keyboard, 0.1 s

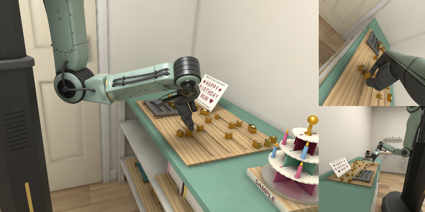R 128 373 764, 38 92 8, -20 0 98, 7, tips 20 37 149, 21 73 150, 8 52 78, -13 50 71. Base. Camera 452, 2 38 93, 100 -6 0

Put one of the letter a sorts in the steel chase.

> r2 w17 e5 x7 middle 0 1 -1
